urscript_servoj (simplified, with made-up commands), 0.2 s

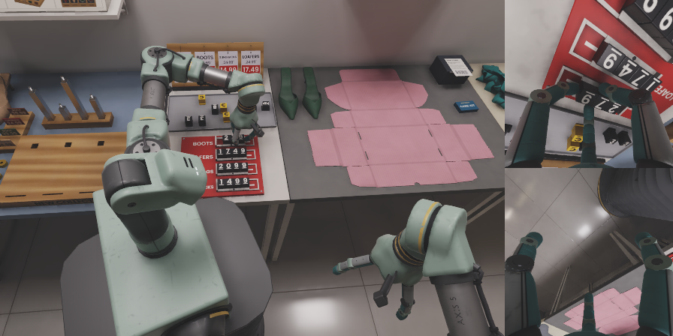R joints 106 41 -76 114 -120 135 116, 412 -184 255, 0 0 -100, 0 100 0, 142, tips 0 -82 147, 71 41 147, -71 41 147. L joints 85 78 -93 116 -128 111 -136, 352 433 38, -13 4 -99, -74 -67 7, 35, tips 0 26 146, 22 -13 146, -22 -13 146. Torso joints 313. Base. Camera 76 -242 915, 25 50 -83, 92 -39 4
right: servoj([1.8452, 0.7205, -1.3334, 1.9839, -2.0860, 2.3633, 2.0288])
right: rq_move(0)
right: set_thumb([0.000, -0.082, 0.147])
right: set_index([0.071, 0.041, 0.147])
right: set_middle([-0.071, 0.041, 0.147])
left: servoj([1.4859, 1.3683, -1.6198, 2.0263, -2.2271, 1.9289, -2.3759])
left: rq_move(191)
left: set_thumb([0.000, 0.026, 0.146])
left: set_index([0.022, -0.013, 0.146])
left: set_middle([-0.022, -0.013, 0.146])
set_torso([0.313])
set_base([0.000, 0.000, 0.0000])

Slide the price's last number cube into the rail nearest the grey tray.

right: servoj([1.8449, 0.7201, -1.3351, 1.9811, -2.0868, 2.3625, 2.0266])
left: servoj([1.4783, 1.4237, -1.6204, 2.0746, -2.2296, 1.9231, -2.3803])
left: rq_move(190)
left: set_thumb([0.000, 0.026, 0.147])
left: set_index([0.022, -0.013, 0.147])
set_base([0.000, 0.000, -0.0007])
